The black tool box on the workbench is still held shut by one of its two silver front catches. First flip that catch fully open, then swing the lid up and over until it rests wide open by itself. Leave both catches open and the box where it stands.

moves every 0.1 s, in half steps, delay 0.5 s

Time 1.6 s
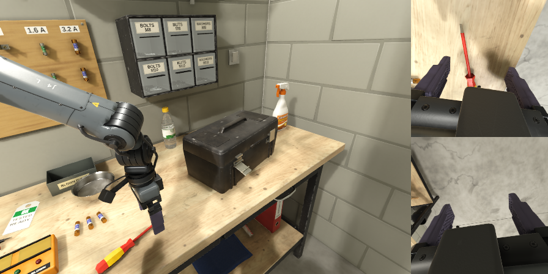C527 R589527191500600500558500419094e511468180 L456613349500600500558500419094e403497320

hold
B500501497
B501504489
B502508478
B504512468
B505516458
B506520449
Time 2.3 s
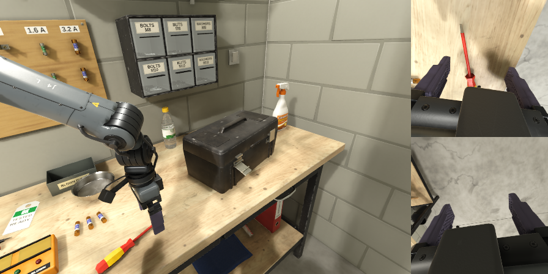C527 R588527191500600500558500419094e511468180 L456613349500600500558500419094e403497320

B506523440
B507525434
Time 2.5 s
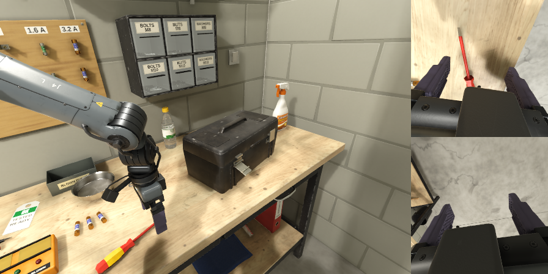C527 R588527188500600500557500418094e511468180 L459613350500600500557500418094e405497321

B508526429
B509528426
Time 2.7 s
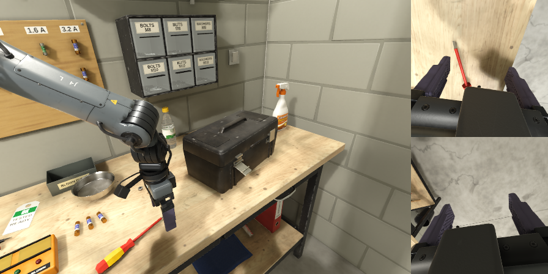C527 R586527184500600500552500415094e509468180 L466613352500600500552500415094e410497325

B510529423
B510529422
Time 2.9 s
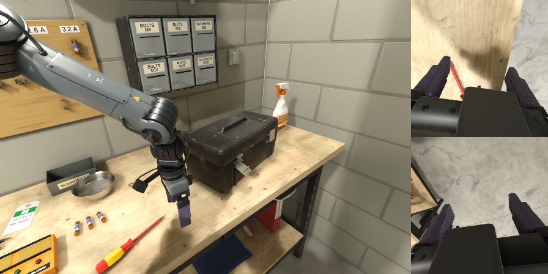C527 R583527177500600500545500411094e506468179 L477613355500600500545500411094e418497332

B509528422
B509528425
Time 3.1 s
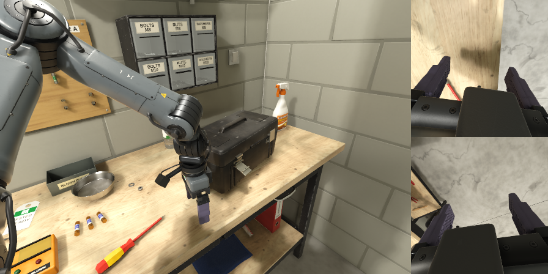C527 R578528169500600500535500406094e502467179 L491613357500600500535500406094e430497341

B509527429
B508525434
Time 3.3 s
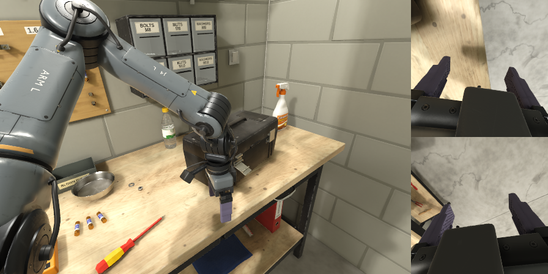C527 R572527161500600500524500403094e497467180 L508613358500600500524500403094e444497348

B507522440
B506519448
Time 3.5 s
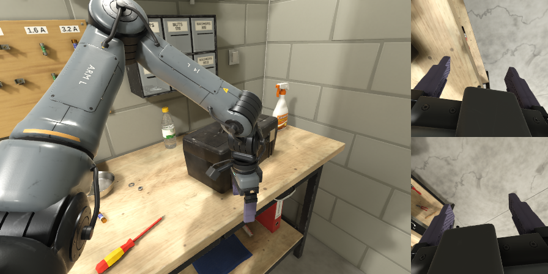C527 R564528153500600500512500401094e493467181 L525613356500600500512500401094e460497354

B504516458
B503512467
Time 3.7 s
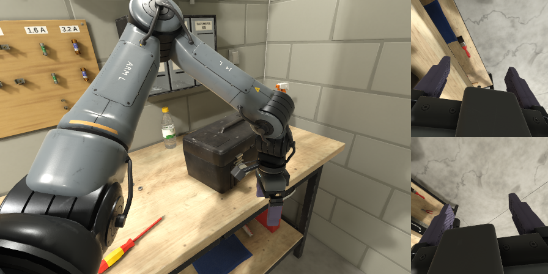C527 R556527147500600500500500400094e488467182 L540613353500600500501500400094e476497358

B502508477
B501504488
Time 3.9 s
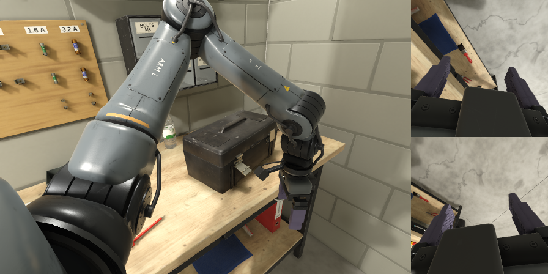C527 R549527142500600500491500400094e485467184 L553613349500600500491500400094e491497361

hold
hold
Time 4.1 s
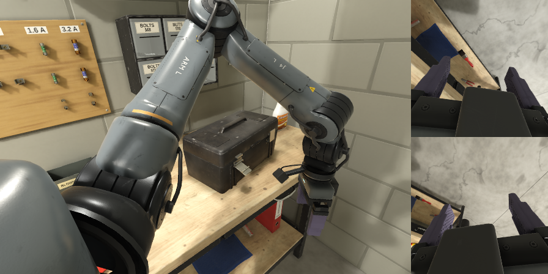C527 R543527138500600500483500401094e482467186 L563613344500600500483500401094e503497361

hold
hold
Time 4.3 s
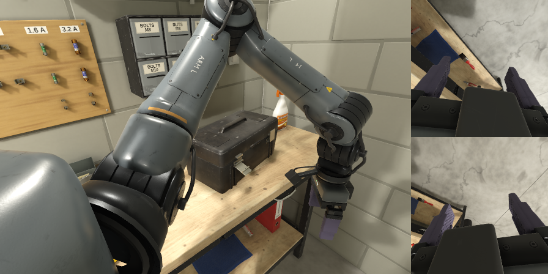C527 R539528137500600500478500402094e480467187 L569613342500600500479500402094e510497361

hold
L500492522500492500500
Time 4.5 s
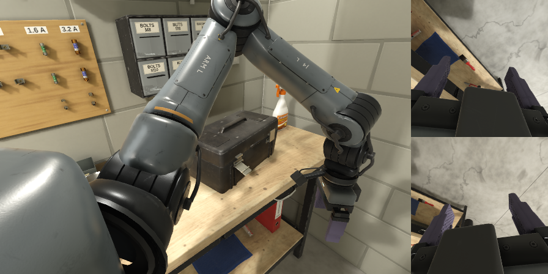C527 R538527136500600500477500403094e479467187 L570613340500600500477500403094e513497361

L503482547500484500500
L505470572500478500500
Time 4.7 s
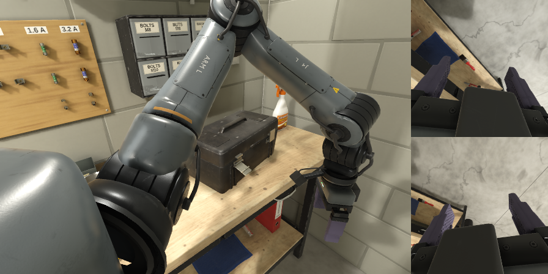C527 R538527136500600500477500403094e479468187 L570613341500600500477500403094e513497361

L504464589500472500500
L505464596500468500500e471492507
L505464596500468500500
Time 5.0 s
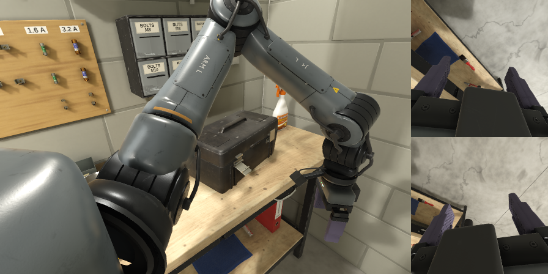C527 R538527136500600500477500403094e479468187 L570613341500600500477500403094e513497361

L506462595500468500500
L505462593503468501500
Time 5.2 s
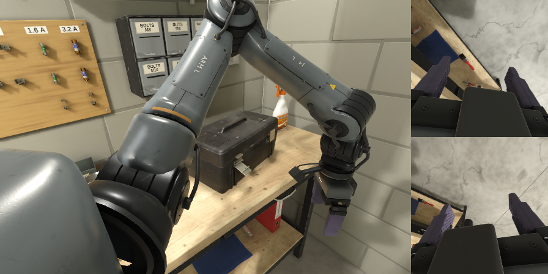C527 R538527136500600500477500403094e479468187 L570611345500600500483500401094e510497362

L503464594503470501500
L505464593500470500500
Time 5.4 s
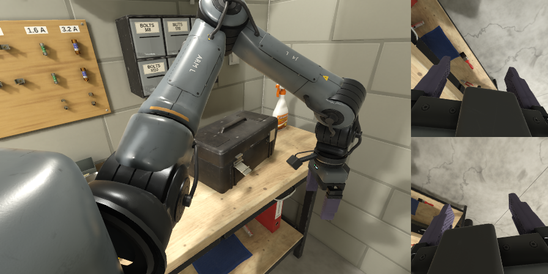C527 R538527136500600500477500403094e479467187 L571607355500600500494500400094e507496364

L505464593500468500500e515502494
L505464596500468500500
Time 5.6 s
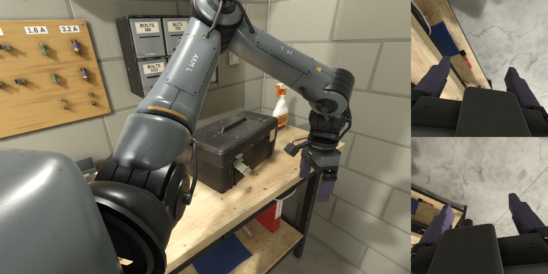C527 R538527136500600500477500403094e479468187 L571603366500600499506499400094e504496364

L506462595502470499500
L505462593503470501500
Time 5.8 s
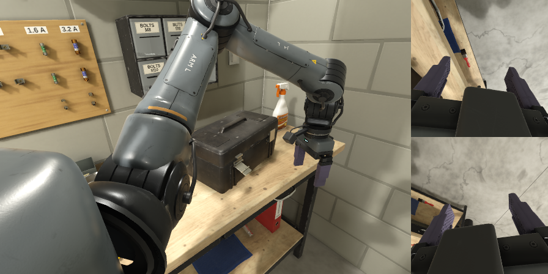C527 R538527136500600500477500403094e479468187 L572599376500600500518500402094e503496365

L505464593501468502500
L507464592500468500500
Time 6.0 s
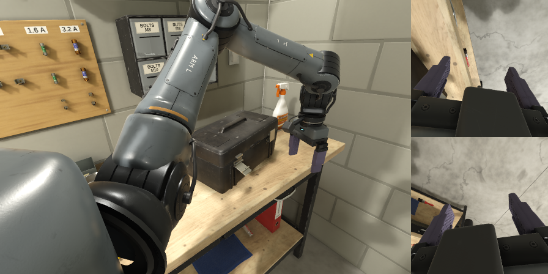C527 R538527136500600500477500403094e479468187 L572595386500600500529500404094e503496365

L505468586502472499500
L503472573502476499500
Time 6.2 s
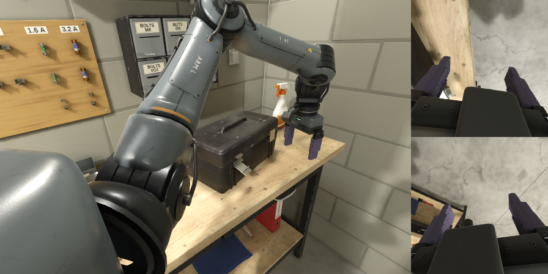C527 R538527136500600500477500403094e479468187 L573590397500600499541499409094e506497364

L503478554502484499500
L504486534502490499500
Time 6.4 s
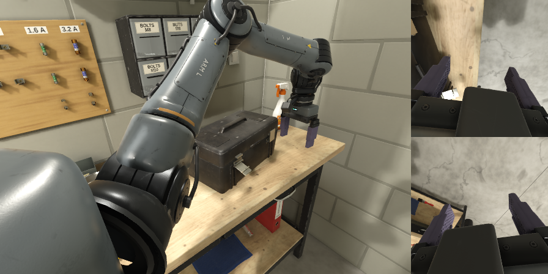C527 R538527136500600500477500403094e479468187 L573586407500600500551500414094e510498364

L501494516500494500500
hold
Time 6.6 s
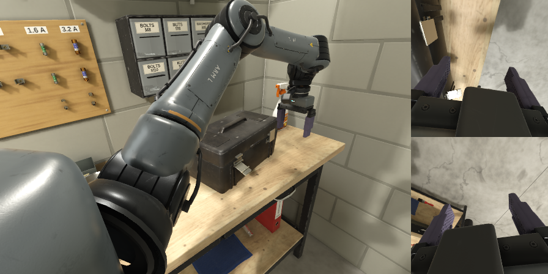C527 R538527136500600500477500403094e479468187 L574582417500600499562500421094e516502363

L501500502
hold
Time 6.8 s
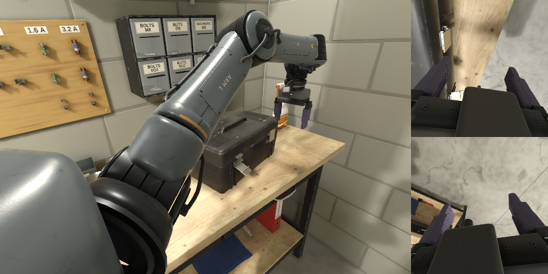C527 R538527136500600500477500403094e479468187 L574579426500600500569500427094e522507362

L500500500
L498502501
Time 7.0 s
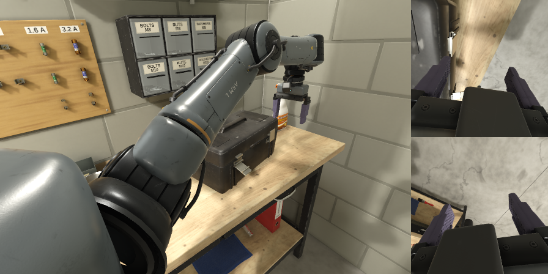C527 R538527136500600500477500403094e479468187 L575577430500600500572500430094e525511362

L493512504
L491524508
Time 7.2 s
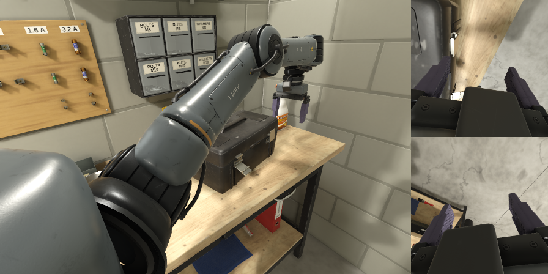C527 R538527136500600500477500403094e479468187 L575577430500600500572500431094e525512362

L490526509
L491526508500502500500
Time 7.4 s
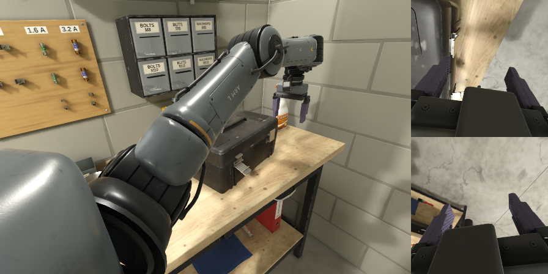C527 R538527136500600500477500403094e479468187 L575577430500600500572500431094e526512362

L496534505
L498542501
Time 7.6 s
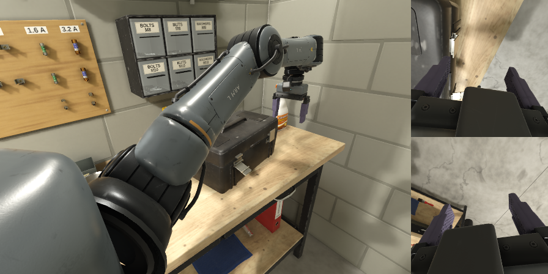C527 R538527136500600500477500403094e479468187 L575578431500600500572500431094e525512362

L500542500
L500536500
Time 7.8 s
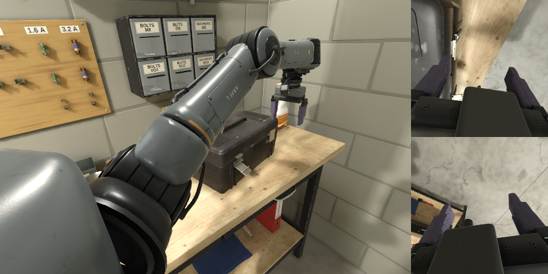C527 R538527136500600500477500403094e479468187 L573581432500600500572500431094e525512363

L500528500
L500522500
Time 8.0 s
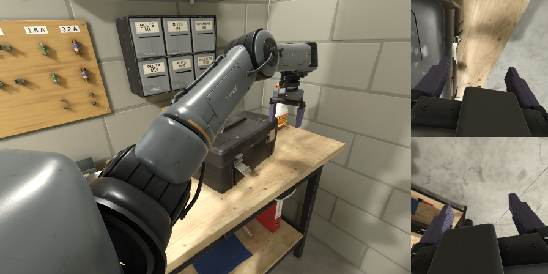C527 R538527136500600500477500403094e479468187 L572584432500600500572500430094e524513365

L502512499497500495500
L502502499492500491500
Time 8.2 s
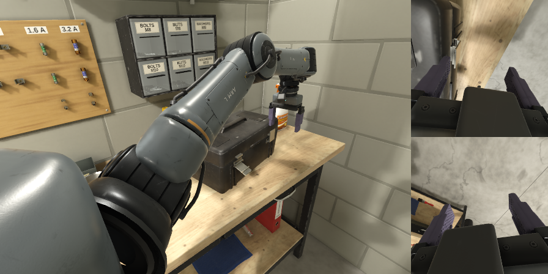C527 R538527136500600500477500403094e479468187 L572588432500600500572500430094e523515366

L503494498487500487500
L504492495484500484500
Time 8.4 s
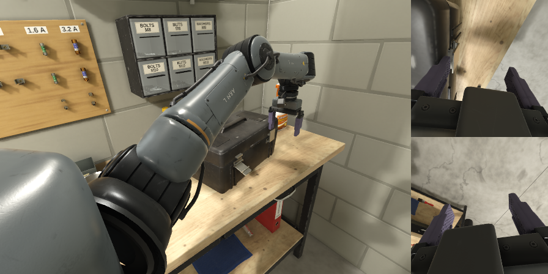C527 R538527136500600500477500403094e479468187 L572592432500600500572500430094e523516367

L504492495482500481500
L504492495481500479500
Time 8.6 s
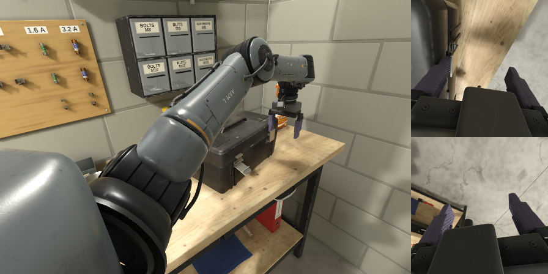C527 R538527136500600500477500403094e479468187 L572594432501600499572499430094e523517367

L504496495485500486500
L507504493492500491500
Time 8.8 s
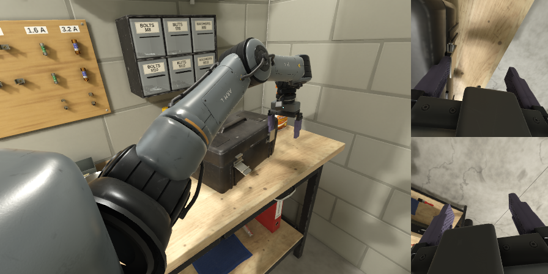C527 R538528136500600500477500403094e479468187 L573594432504600496572494431094e521518369

L511514488501500502500
L518522483511500512500
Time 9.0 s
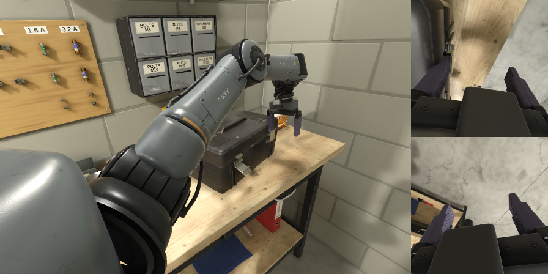C527 R538528136500600500477500403094e479468187 L573593432510599490571486431094e519518370

L519534482518500519500
L516540484523500523500
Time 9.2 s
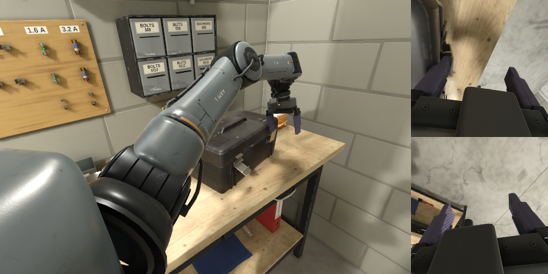C527 R538527136500600500477500403094e479468187 L574592431517597484570477432094e517519372

L508544490525500526500
L506546494525500526500
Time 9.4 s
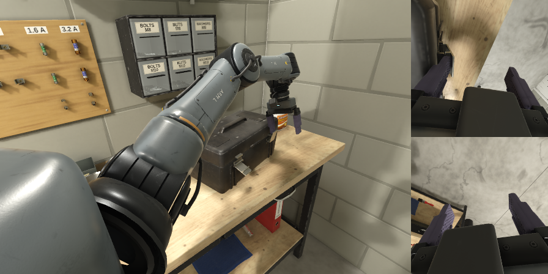C527 R538528136500600500477500403094e479468187 L574593431518597482570475433094e516520373

L503546498523500523500
L498540501521500520500
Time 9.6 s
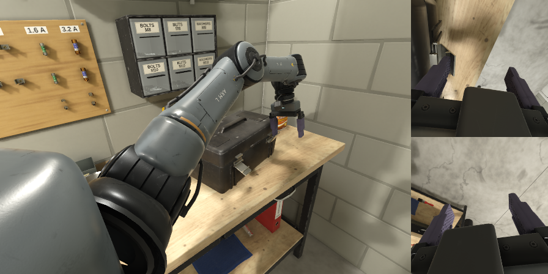C527 R538527136500600500477500403094e479468187 L576595429512599488571483432094e518520371

L497530502516500516500
L495522503512500511500
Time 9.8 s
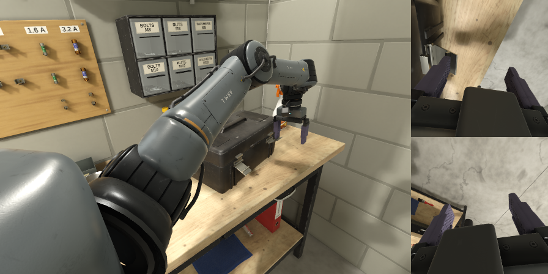C527 R538527136500600500477500403094e479468187 L578600427503600497572496431094e522519369

L499512503507500507500
hold
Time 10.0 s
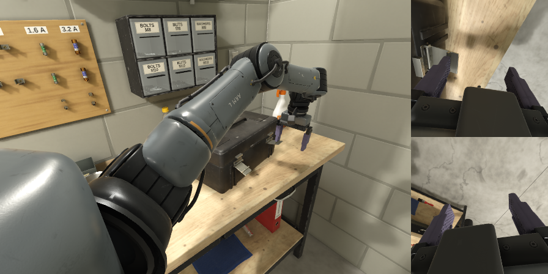C527 R538527136500600500477500403094e479468187 L578605427493600506572510431094e527520365

hold
L500500500
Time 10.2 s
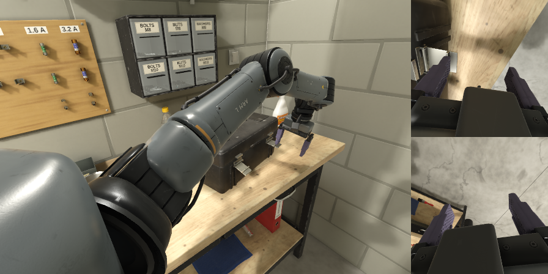C527 R538527136500600500477500403094e479468187 L578609427485598514571520432094e532522362

hold
hold
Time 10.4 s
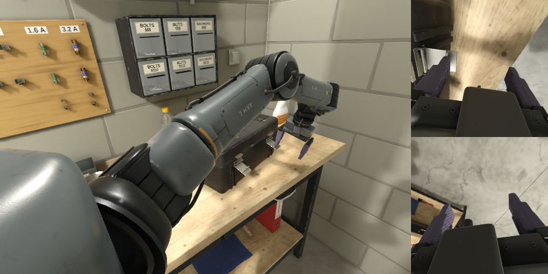C527 R538527136500600500477500403094e479468187 L578611427482597518570525433094e534524361

L497478495505500504500
L491452490512500511500e510458472
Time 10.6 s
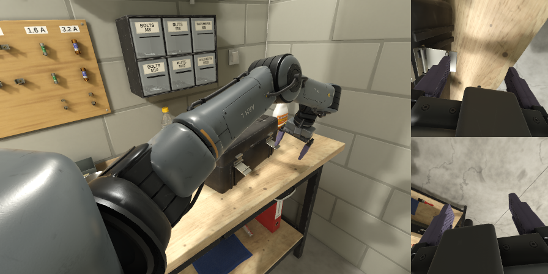C527 R538527136500600500477500403094e479468187 L578611427480596518570527433094e535525360

L482432483517500518500e514446459
L469424482520500523500
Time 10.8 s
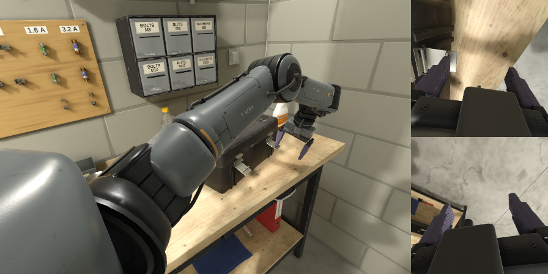C527 R538527136500600500477500403094e479468187 L578611427481596518570526433094e535525360

L451426485521500524500
L434434489524500525500e492450474
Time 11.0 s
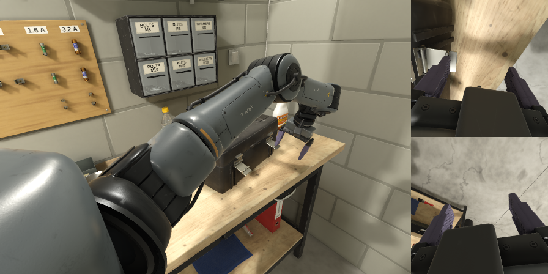C527 R538528136500600500477500403094e479468187 L577611427480596519569527433094e535525360

L425446493524500525500
L421460493522500526500
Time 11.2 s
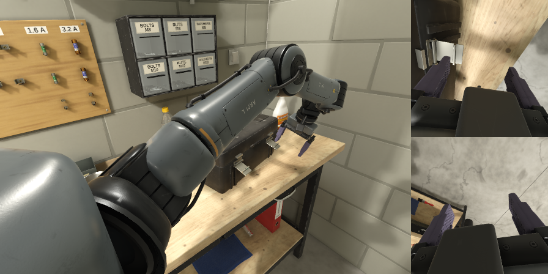C527 R538527136500600500477500403094e479468187 L576604426476594524568534435094e536520357

L419478494521500524500
L421494498519498521500
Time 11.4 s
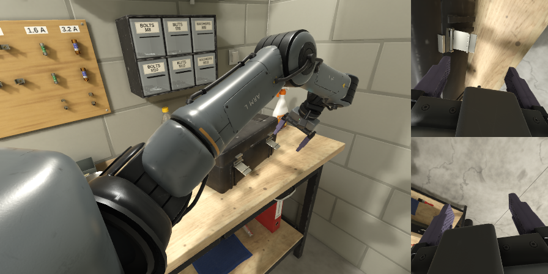C527 R538527136500600500477500403094e479467187 L572596424468589532564545438094e537514352

L435502500516498516500
L452502501511500512500
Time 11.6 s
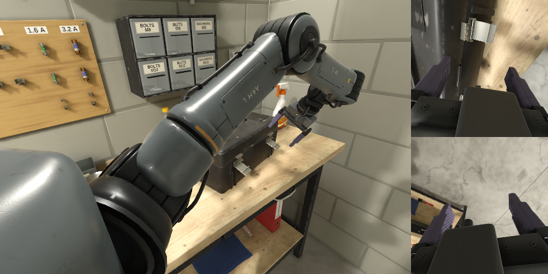C527 R538528136500600500477500403094e479468187 L565589423460583539560556443094e536508349

L476500500504500507500
hold
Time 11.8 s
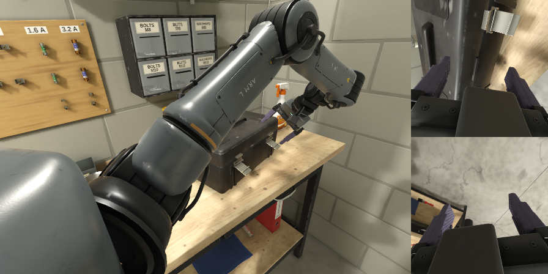C527 R538527136500600500477500403094e479468187 L556585422453575546554566448094e534503348

hold
L500500500
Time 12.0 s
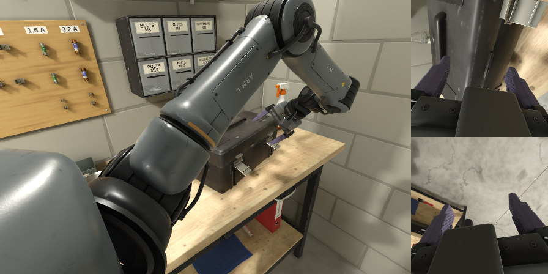C527 R538527136500600500477500403094e479468187 L547585422448568551549573453094e532500347

L497502502
L486516512
